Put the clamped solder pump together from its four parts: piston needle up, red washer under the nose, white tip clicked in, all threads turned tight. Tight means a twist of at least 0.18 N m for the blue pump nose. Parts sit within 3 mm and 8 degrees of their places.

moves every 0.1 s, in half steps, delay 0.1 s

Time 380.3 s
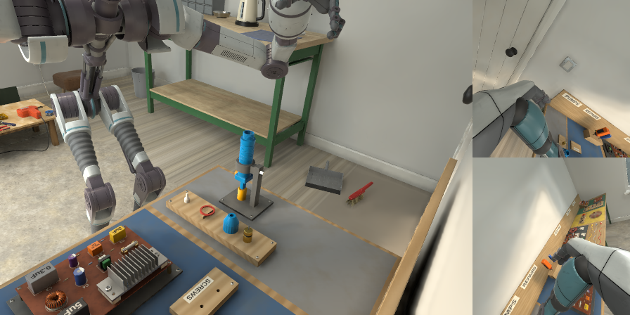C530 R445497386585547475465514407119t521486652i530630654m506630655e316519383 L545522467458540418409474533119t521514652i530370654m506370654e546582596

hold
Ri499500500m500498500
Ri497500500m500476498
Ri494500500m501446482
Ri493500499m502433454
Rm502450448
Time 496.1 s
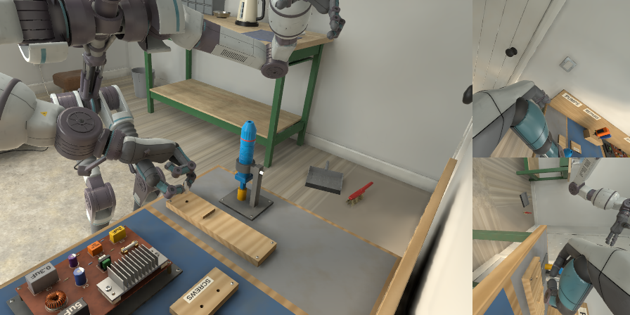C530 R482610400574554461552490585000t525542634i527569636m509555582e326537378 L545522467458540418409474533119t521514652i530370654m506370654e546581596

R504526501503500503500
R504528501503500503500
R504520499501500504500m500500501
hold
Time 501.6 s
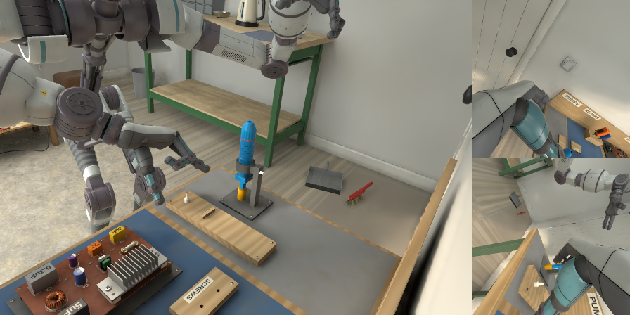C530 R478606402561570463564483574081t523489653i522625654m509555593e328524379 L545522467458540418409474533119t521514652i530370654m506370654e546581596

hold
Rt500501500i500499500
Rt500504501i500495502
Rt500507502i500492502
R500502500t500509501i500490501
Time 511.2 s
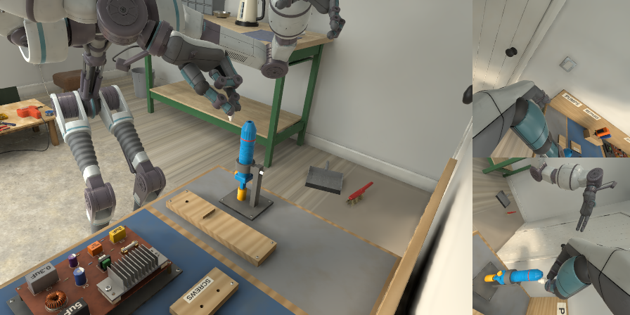C530 R502561407561570463565483574000t522548653i525568655m509555579e350482391 L545522467458540418409474533119t521514652i530370654m506370654e546581596

R543476513e530532481
R543494513e534534480
R534508510e528534482
R520514505e521534484
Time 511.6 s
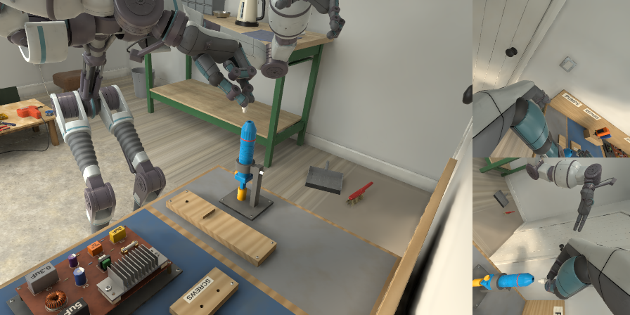C530 R509557409561570463565483574000t522548653i525568655m509555579e355488388 L545522467458540418409474533119t521514652i530370654m506370654e545581596

R508512500e509528487
hold
R498502501
hold
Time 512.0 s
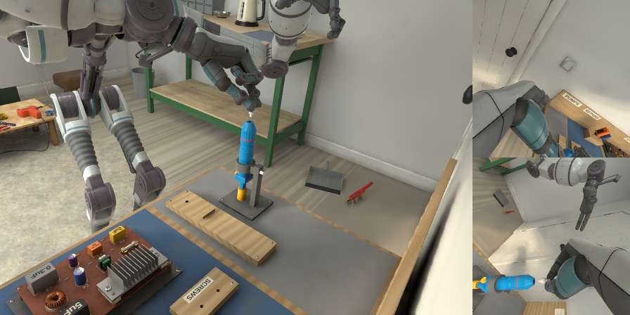C530 R513559410561570463565483574000t522548653i525568655m509555579e357493386 L545522467458540419409474533119t521514652i530370654m506370654e546581596

hold
hold
R498480499e493506498
R488464495t502510497i501492498e477518492
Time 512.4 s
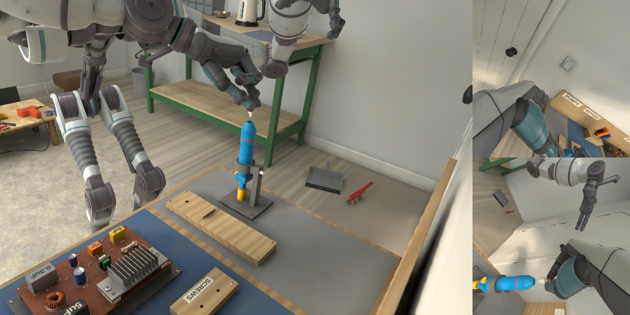C530 R513559411561570463565483574000t522548653i525568655m509555579e357493385 L545522467458540418409474533119t521514652i530370654m506370654e546581596

R461480488t502508497i501494498e449546481
R437514480t502507497i501494498e428578472
R431554475t502506498i501494498e428592472
R440578477t501505499i500495499
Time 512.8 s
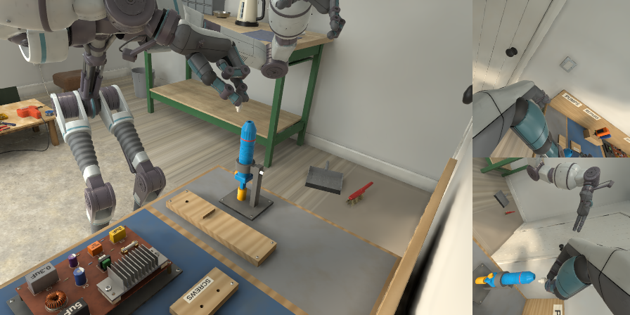C530 R504557408561569463565483574000t522548653i525569655m509555579e348502382 L545522468458540418409474533119t521514652i530370654m506370654e545581596

R450592485m500500501
R455594487
R455598487i501495498m500500502e461552494
R457598487
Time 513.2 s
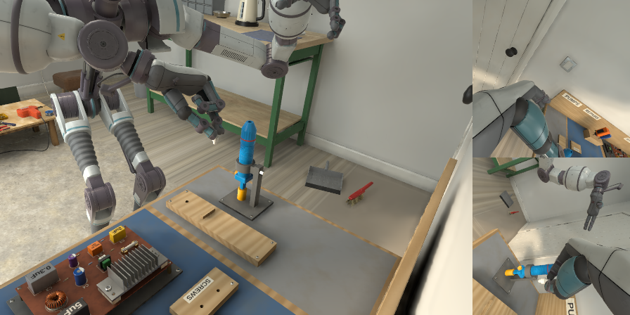C530 R493576404562569463565483574000t522548653i524569655m509555580e337517379 L545522468458540418409474533119t521514652i530370654m506370654e545581596

R461592486t501505498i501496498m500500502
R464588489
R468578490
R473568493501500502500
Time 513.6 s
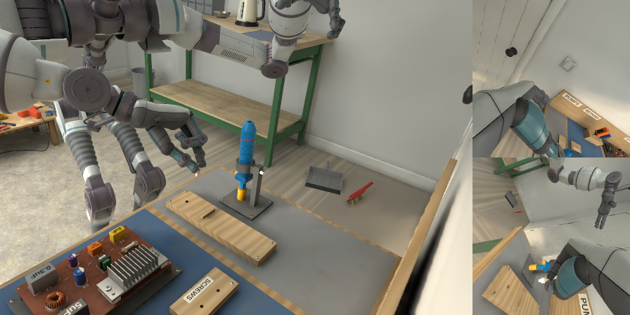C530 R485595402562569463564482574000t522548653i525569655m509555582e330529378 L545522467458540419409474533119t521514652i530370654m506370654e546581596

R482556495
R487546497
R493534498
R495524497
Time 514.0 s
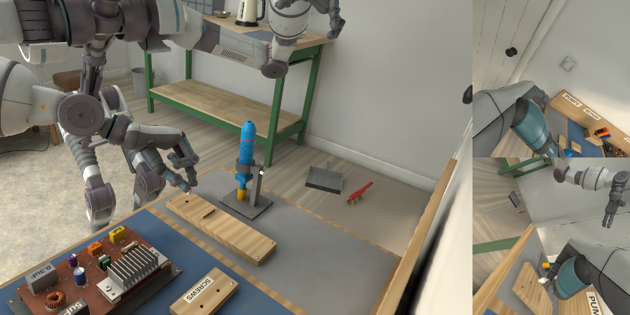C530 R481606401561570463565483574000t522548653i525569655m509555582e326537378 L545522467458540419409474533119t521514652i530370654m506370654e546581596

hold
hold
hold
R500500500
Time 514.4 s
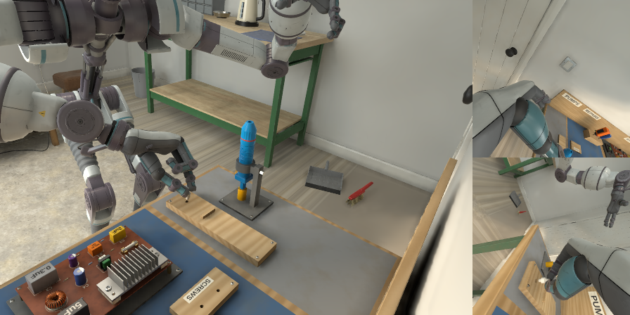C530 R481608400561570463565483574000t522548653i525569655m509555582e326539378 L545522467458540418409474533119t521514652i530370654m506370654e546581596

hold
R498502501
R498504501
R498506501
R499506498
R500506500t500504499m500499501
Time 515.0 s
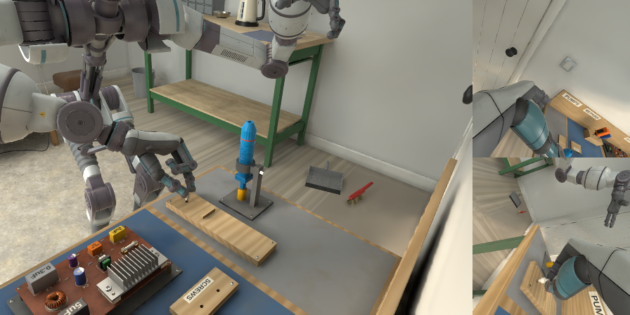C530 R481609400561570463565483574000t522548653i525569655m509555582e326539378 L545522467458540418409474533119t521514652i530370654m506370654e546581596

R500506500
R500508500
R500508500t501504499
R500508500
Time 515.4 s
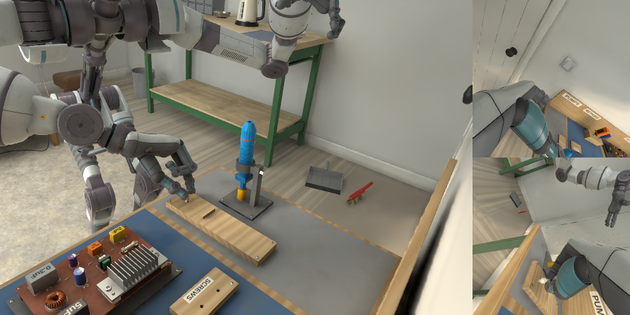C530 R481610400561570463565483574000t522548653i525569655m509555583e326540378 L545522467458540418409474533119t521514652i530370654m506370654e546581596

R500506500
R500504500
R500502500
hold
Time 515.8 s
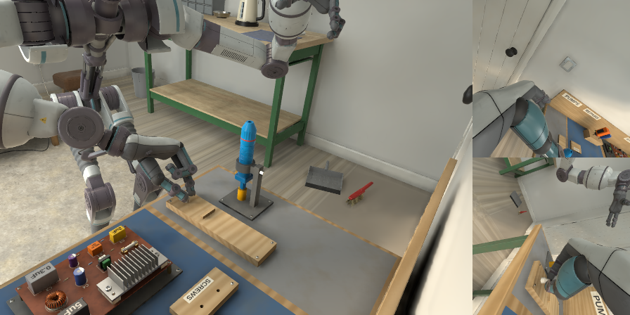C530 R481612400561570463565483574000t522548653i525569655m509555583e326542378 L545522467458540419409474533119t521514652i530370654m506370654e546581596

hold
Rt500502500i500498500
Rt500501500i500499500
Rt500499500i500501500
hold
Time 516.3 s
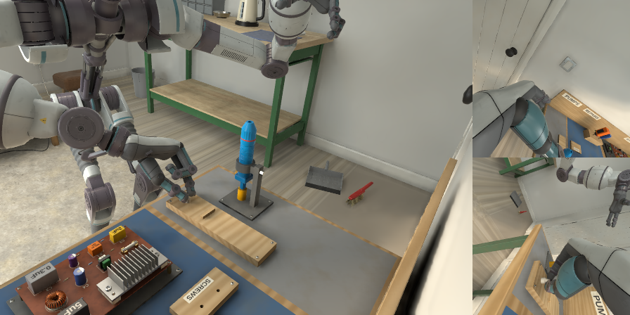C530 R481612400561570463565483574000t522547653i525570655m509555583e326542378 L545522467458540418409474533119t521514652i530370654m506370654e546581596

Rt500499500i500501500
Rt500498500i500502500
Rt500496500i499504500
Rm500500501
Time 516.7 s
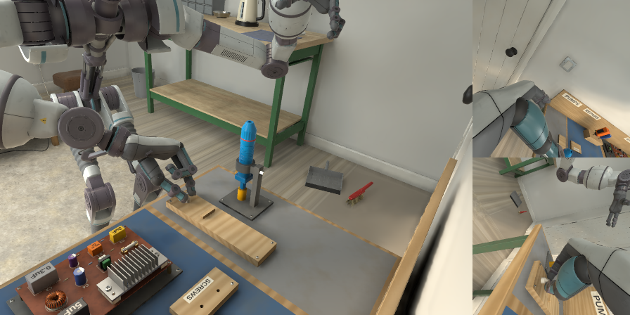C530 R481612400561570463565483574000t522546653i525571655m509555583e326542378 L545522467458540418409474533119t521514652i530370654m506370654e546581596

Rt500497500m500499504
Rt500498500i500502500m500498505
Rm500498505
Rt500499500i500501500m500499504
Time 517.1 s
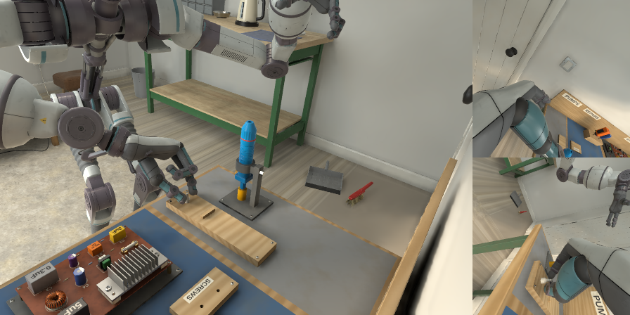C530 R481612400561570463565483574001t522542653i524574655m509553586e326542378 L545522467458540418409474533119t521514652i530370654m506370654e546581596

Rm500500503
Rm500501502
Rm500501502
R499500502m500501502
Rm500501502
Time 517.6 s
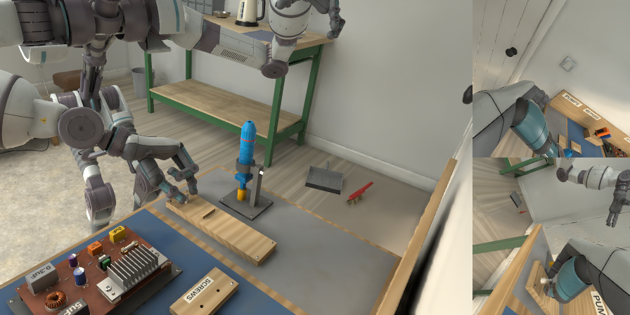C530 R481612400561570463565483574003t522541653i524575655m509553591e326542378 L545522467458540418409474533119t521514652i530370654m506370654e546581596

hold
hold
R498502501
hold
R500500500
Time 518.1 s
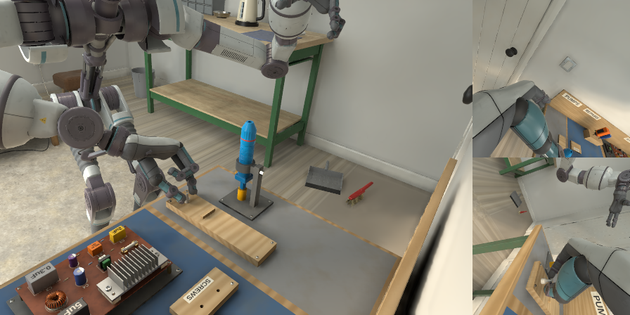C530 R480612401561570463565483574003t522541653i524575655m509554593e326542378 L545522467458540418409474533119t521514652i530370654m506370654e546581596

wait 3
Rt500503500i500497500
Rt500505500i501495500
hold
Rt500504500i501495500
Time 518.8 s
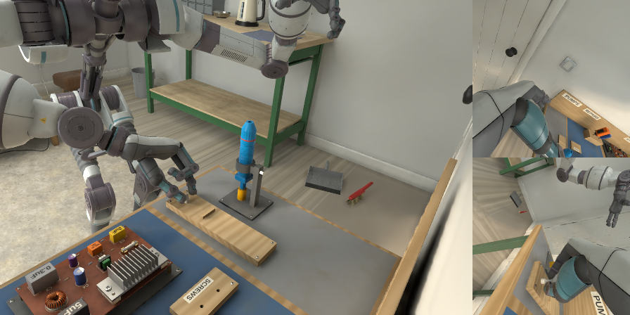C530 R480612401561570463565483574000t522543653i524573655m509554593e326542378 L545522467458540418409474533119t521514652i530370654m506370654e546581596

Rt500504500i500495500
Rt500504500i500495500
Rt500501499i500498499
Rt501504498i501495498m500500497
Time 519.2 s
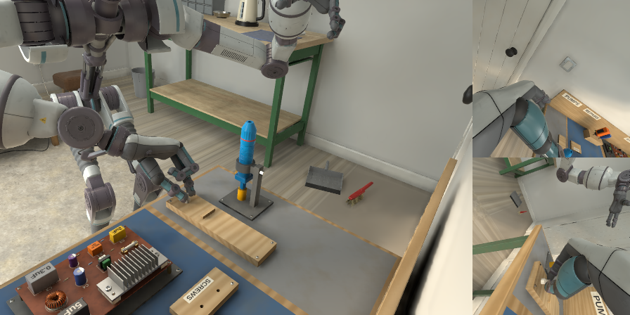C530 R480612401561570463565483574000t521547654i524569656m509554593e326542378 L545522467458540418409474533119t521514652i530370654m506370654e546581596

Ri501496498m500499496
Rt500506499i501495499
Rm500500496
Rm500500496
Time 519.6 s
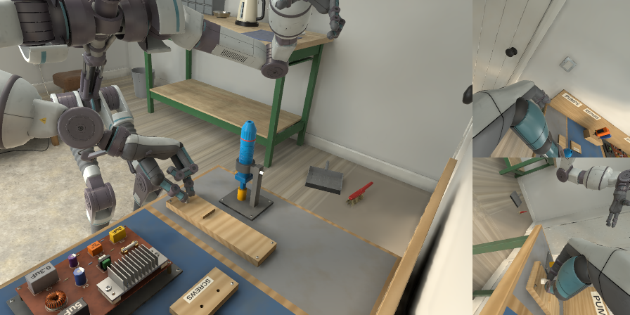C530 R480612401561570463565483574000t522547653i525569655m509553589e326542378 L545522467458540419409474533119t521514652i530370654m506370654e546581596

Ri501494498
Rm500501497
hold
hold
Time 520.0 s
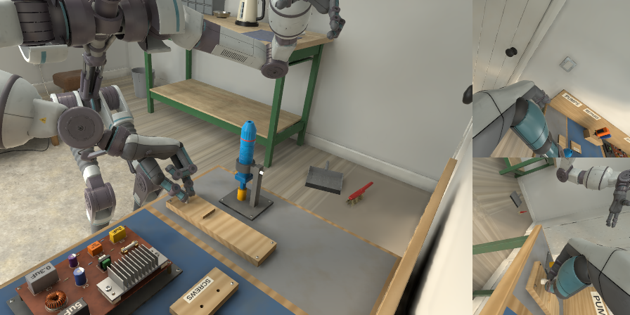C530 R480612401561570463565483574000t521547654i525568655m509554585e326542378 L545522467458540418409474533119t521514652i530370654m506370654e546581596

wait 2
R500498500
R500494500
R500488500
R500482500
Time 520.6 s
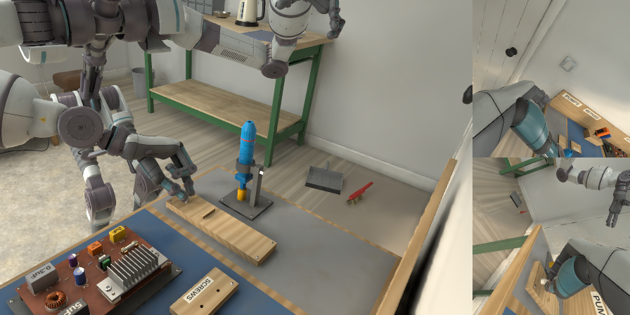C530 R480611401561570463565483574000t521547654i525568655m509555584e325542378 L545522467458540418409474533119t521514652i530370654m506370654e546581596

R502470501
R507458502
R516440504e510452499
R522426506e516442500
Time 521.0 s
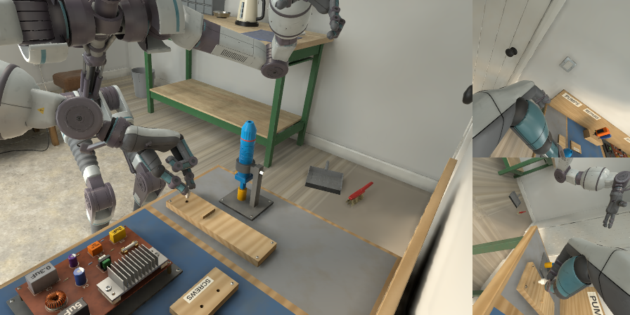C530 R481605401561570463565483574000t521547654i525568655m509555584e326537378 L545522467458540418409474533119t521514652i530370654m506370654e546581596

R530414511e525440501
R539406512e532436502
R541408514e536438503
R545408515e540444504
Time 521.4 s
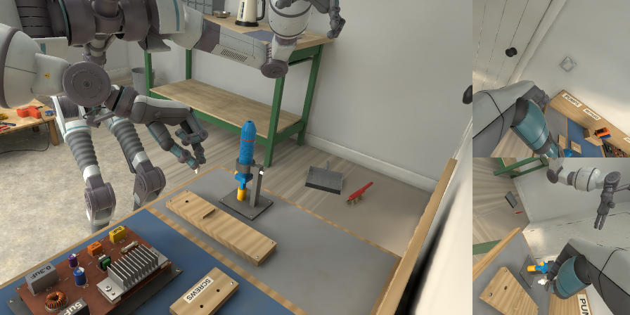C530 R487588403561570463565483574000t521547654i525568655m509555584e330525378 L545522467458540418409474533119t521514652i530370654m506370654e546581596

R547406514e541442505
R546412517e543446507
R548418516e540462504
R548428516e541490497
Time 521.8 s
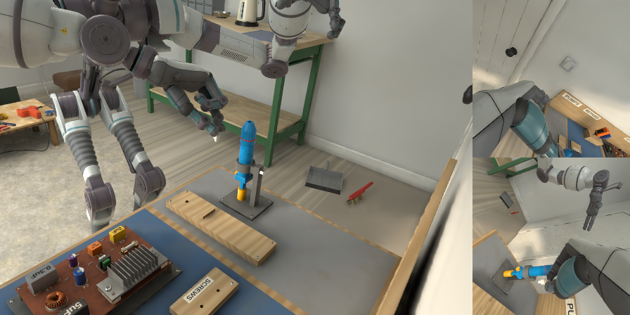C530 R496569406561570463565483574000t521547654i525568655m509555584e339513379 L545522467458540419409474533119t521514652i530370654m506370654e546581596

R549444514e547494498
R547462514t501505498m500500499e546486500
R545482513e544488501
R537500513e539496500
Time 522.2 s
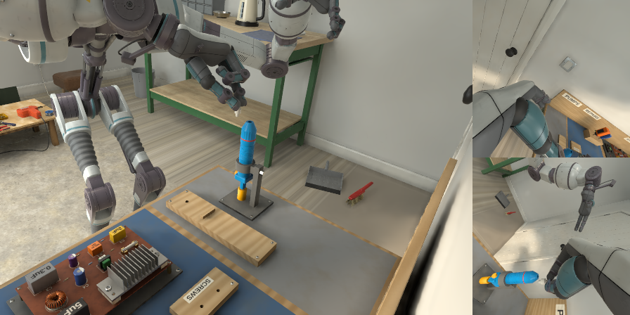C530 R506557409561570463565483574000t521547653i525568655m509555584e349510379 L545522467458540419409474533119t521514652i530370654m506370654e546581596

R523514508e527502499
R511516501e510506497
R504512499e506506498
Re502502499
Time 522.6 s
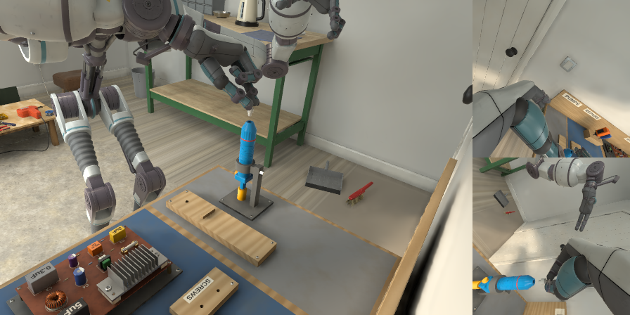C530 R512559411561570463565483574000t521547653i525568655m509555583e355509379 L545522467458540419409474533119t521514652i530370654m506370654e546581596

hold
hold
hold
R500500500501500498500
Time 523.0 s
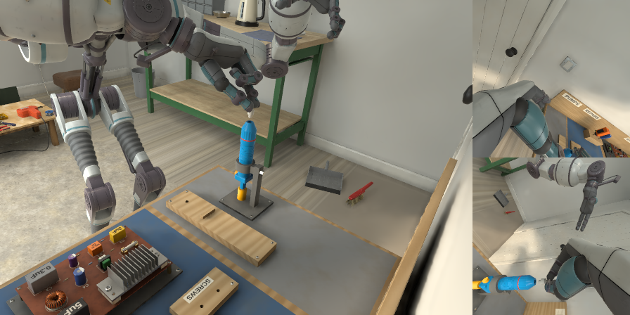C530 R512559411561570463565483574000t521547653i525568655m509555583e355510379 L545522467458540418409474533119t521514652i530370654m506370654e546581596

R498502501501500496500
R498504501500500494500
R498504501500500494500
R498504501501500496500
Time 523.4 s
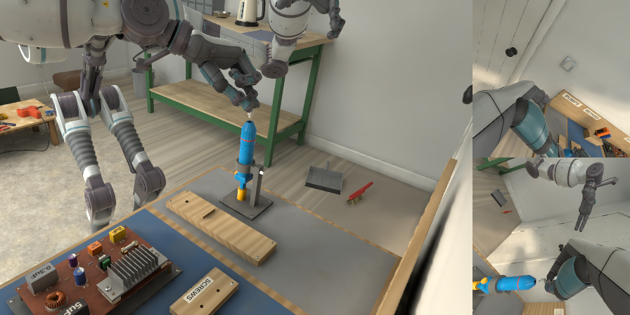C530 R512560411563568463564480574000t521547653i525568655m509555583e354511379 L545522467458540418409474533119t521514652i530370654m506370654e546581596

R500504500
R500504500499500498500
R500504500
R500504500
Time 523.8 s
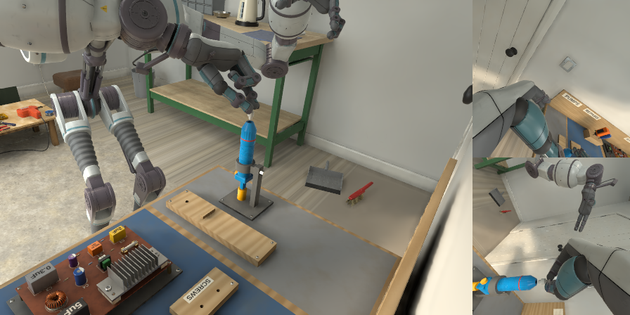C530 R512561411565567463564479574000t521547653i525568655m509555583e353513378 L545522467458540418409474533119t521514652i530370654m506370654e546581596

R500504500
hold
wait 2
R500502500
R500504500
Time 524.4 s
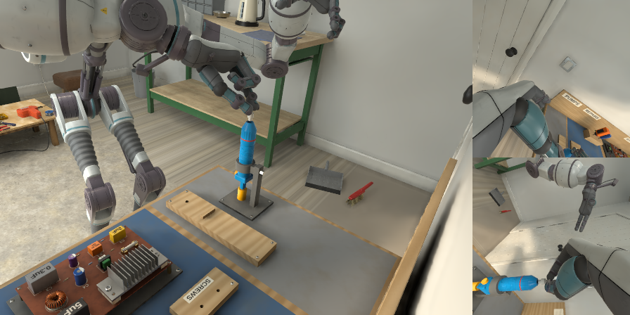C530 R512561411565567463564479574000t521547653i525568655m509555583e353514378 L545522467458540418409474533119t521514652i530370654m506370654e546581596

R500506500
hold
R500504500
hold
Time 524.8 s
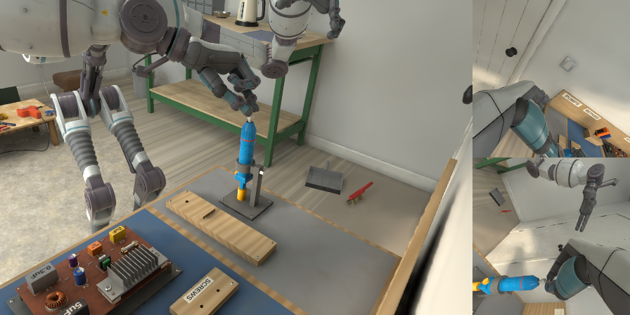C530 R512562411565567463564479574000t521547653i525568655m509555583e353515378 L545522467458540419409474533119t521514652i530370654m506370654e546581596

hold
R499502498t502505499
hold
hold
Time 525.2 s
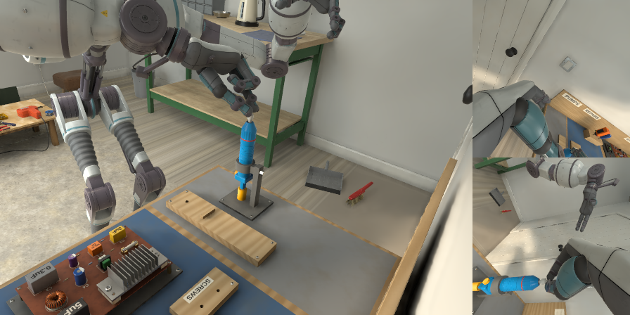C530 R512562411565567463564479574000t521547653i525568655m509555583e353515378 L545522467458540418409474533119t521514652i530370654m506370654e546581596

hold
Rt502509497i501492497
Rt503512496i502488496m500501498
R502504499t503513496m500501497
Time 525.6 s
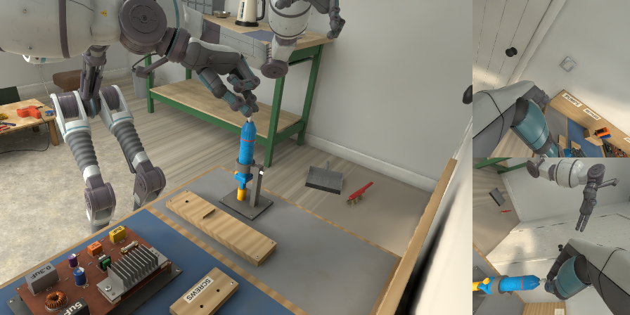C530 R512562411565567463564479574000t522547653i525568655m509555583e353515378 L545522467458540418409474533119t521514652i530370654m506370654e546581596

R502506499502500499500
R500508500503500497500t502511497m500500498
R499512498503500497500
R499514498503500497500
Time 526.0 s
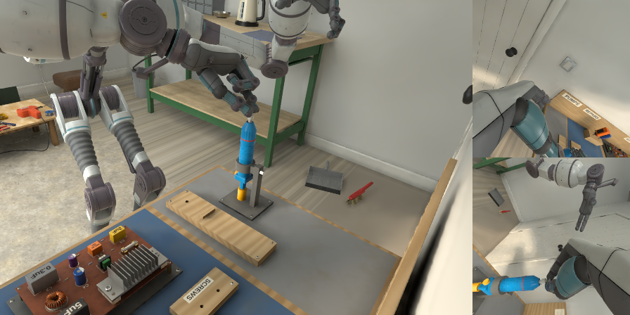C530 R512563411565567464563478574000t521549653i525569655m509556580e353516377 L545522468458540418409474533119t521514652i530370654m506370654e546581596

R501516498503500497500
R501520498504500499500
R501520498506500498500
R501520498t506509497m500500499
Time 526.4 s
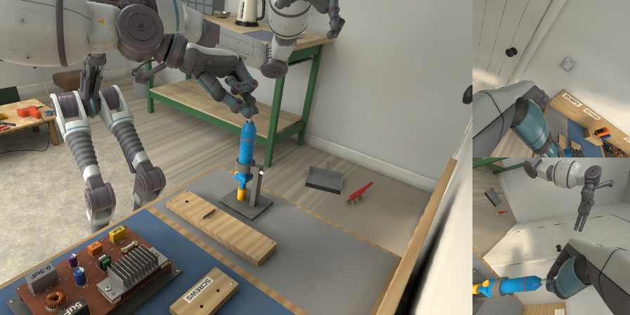C530 R511564411567566465563475574000t519550653i525569656m509555579e352519377 L545522468458540418409474533119t521514652i530370654m506370654e546581596

R501522496504500499500
R501520496504500499500
R501522496
R503516497502500499500t509508498
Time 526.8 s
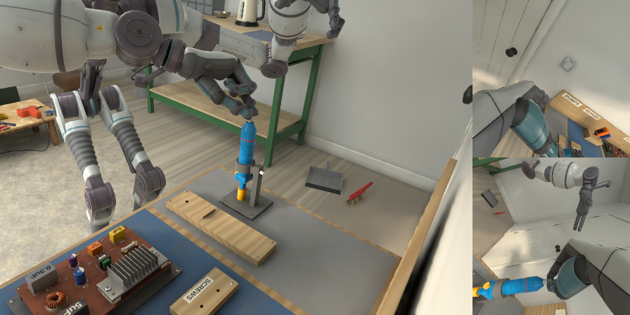C530 R511565411568565467562472573000t518551652i525570656m509555579e351522376 L545522468458540418409474533119t521514652i530370654m506370654e545581596

R501516498
hold
hold
R504510499499500504500
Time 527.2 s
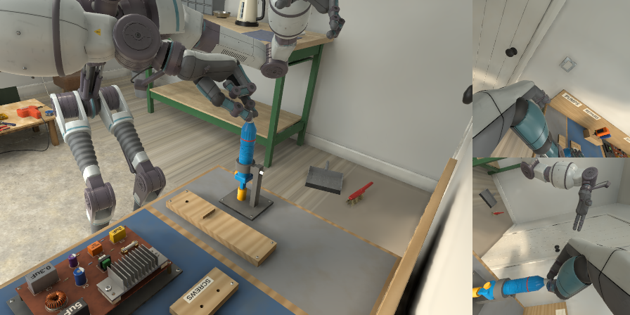C530 R511566411569565468562471573000t518550652i525570656m509555579e350523376 L545522468458540418409474533119t521514652i530370654m506370654e546581596

R504504499497500505500
R504500501495500505500
R502498501495500505500e507476504
R502498499e505484503
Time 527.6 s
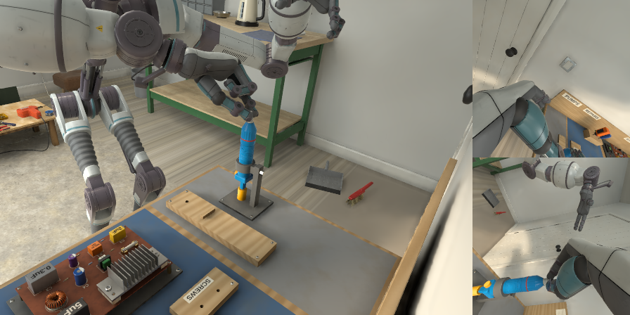C530 R511565411567566466563473573000t520550652i525569656m509555579e351521376 L545522467458540418409474533119t521514652i530370654m506370654e546581596

Re502492501
hold
hold
R500500500t505508498i501490497
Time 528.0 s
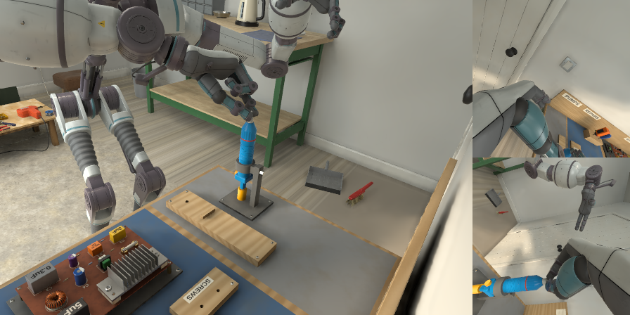C530 R512565411566566466563475574000t521549653i525569656m509555579e352519377 L545522467458540418409474533119t521514652i530370654m506370654e545581596

R502498499t502503499i500497499
R502496499t500499500i500501500
R500494500
R491488505i500501500
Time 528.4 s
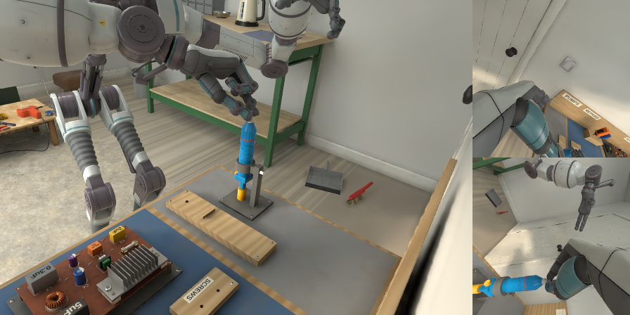C530 R512564411566566466563475574000t521547653i525570656m509555579e352518377 L545522467458540419409474533119t521514652i530370654m506370654e545581596

R482480511t500499500i500501500
R469466517t500497500i500503500
R460454521t500493500i499507500m500499504
R452442523t500490500i498509499m500498508e454466513
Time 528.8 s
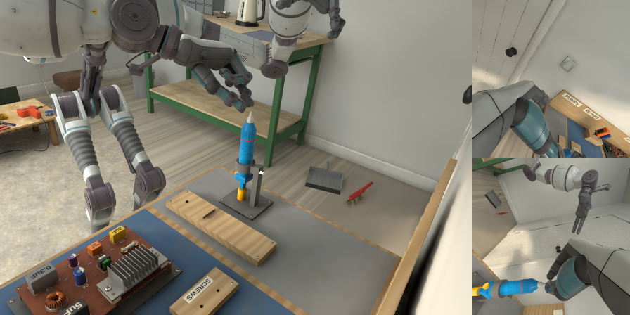C530 R507559413566566465563475574000t521545653i525572656m509555579e349517377 L545522467458540418409474533119t521514652i530370654m506370654e545581596

R452436528t501488500i498510499m500498509e454464515
R455438525t501488500i498511499m500500507e454466515
R460446521t500488500i498511500m500501505e463490508
R467458517t500488500i498511500m500501504e469506502
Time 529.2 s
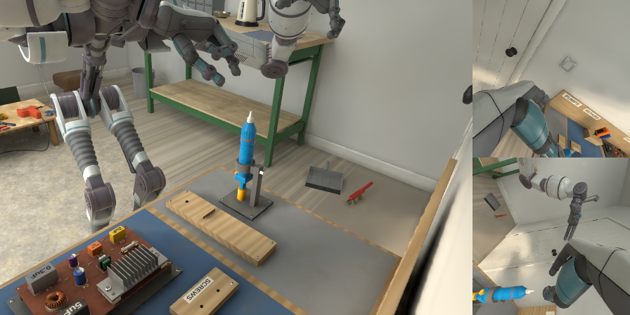C530 R497546418567566465563475574016t521532653i523584654m509554588e339510380 L545522467458540418409474533119t521514652i530370654m506370654e545581596

R475468513t500488500i499511500e480508501
R482474509t500491500i499509500m500500502
R488480508
R493488506m500500501
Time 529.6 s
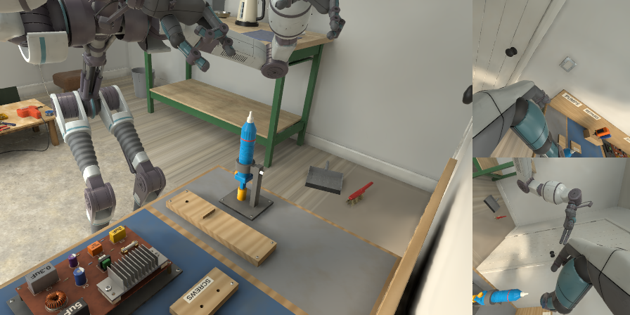C530 R492540421566566465563475574036t521519653i521597655m509554592e334511381 L545522467458540419409474533119t521514652i530370654m506370654e546581596

hold
hold
hold
hold
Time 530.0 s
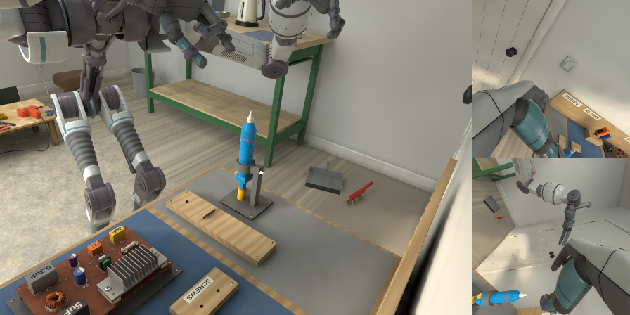C530 R492539421566566465563475574038t521518653i521598655m509554592e334510381 L545522467458540418409474533119t521514652i530370654m506370654e546581596

hold
hold
hold
hold
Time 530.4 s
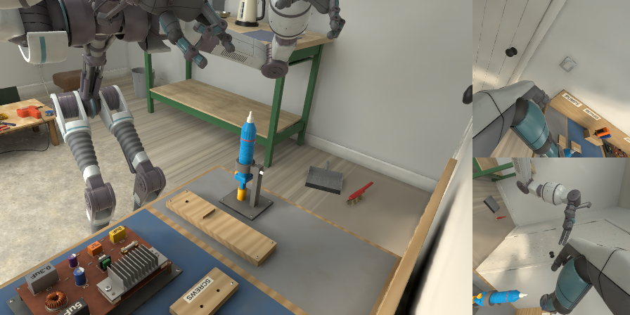C530 R492539421566566465563475574038t521518653i521598655m509554592e334510381 L545522467458540418409474533119t521514652i530370654m506370654e546581596

hold
